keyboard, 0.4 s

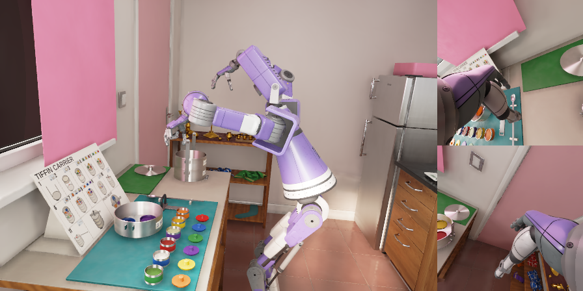R 29 143 1999, 0 100 0, -95 0 31, 96, tips 15 -12 123, 21 106 124, 4 106 125, -13 107 122. L -184 377 1496, 7 100 -6, 95 -5 29, 42, tips 15 -8 125, 15 -85 126, 6 -43 74, -10 -41 66. Base. Camera 623, 1 24 97, 100 -6 0

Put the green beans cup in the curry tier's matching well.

L> a23 f16 s90 k1 q7
